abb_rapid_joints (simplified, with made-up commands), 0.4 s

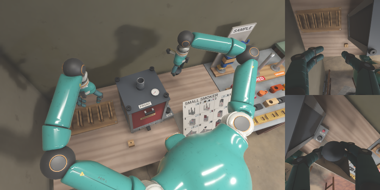R joints 115 80 -78 102 111 -97 117, 461 -268 349, 0 0 -100, 37 -93 0, 34, tips 0 -25 145, 12 25 146, -12 26 146. L joints 130 65 -89 79 -64 102 -73, 518 225 421, -1 2 -100, -44 -90 -2, 46, tips 0 32 146, 12 -31 147, -12 -31 147. Torso joints 452. Base. Camera 82 246 1109, 41 -30 -86, -58 -82 1
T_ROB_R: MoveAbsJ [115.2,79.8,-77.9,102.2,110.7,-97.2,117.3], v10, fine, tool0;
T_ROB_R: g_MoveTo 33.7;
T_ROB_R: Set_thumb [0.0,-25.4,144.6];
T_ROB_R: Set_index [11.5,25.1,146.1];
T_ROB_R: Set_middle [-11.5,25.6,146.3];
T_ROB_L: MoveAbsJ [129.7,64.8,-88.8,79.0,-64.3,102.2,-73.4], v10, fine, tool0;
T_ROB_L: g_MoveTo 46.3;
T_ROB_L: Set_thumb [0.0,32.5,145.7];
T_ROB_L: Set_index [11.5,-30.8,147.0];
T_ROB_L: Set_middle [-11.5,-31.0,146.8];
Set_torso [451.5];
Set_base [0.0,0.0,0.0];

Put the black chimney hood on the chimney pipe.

T_ROB_R: MoveAbsJ [122.7,66.3,-77.6,94.4,114.4,-100.3,135.7], v300, fine, tool0;
T_ROB_R: g_MoveTo 18.3;
T_ROB_R: Set_thumb [0.0,-7.8,138.6];
T_ROB_R: Set_index [11.5,10.2,141.2];
T_ROB_R: Set_middle [-11.5,9.1,141.3];
T_ROB_L: MoveAbsJ [129.6,64.8,-88.8,79.0,-64.3,102.1,-73.5], v10, fine, tool0;
T_ROB_L: g_MoveTo 46.2;
T_ROB_L: Set_thumb [0.0,32.7,145.6];
T_ROB_L: Set_index [11.5,-30.1,147.0];
T_ROB_L: Set_middle [-11.5,-30.3,146.7];
Set_base [0.1,0.0,0.0];
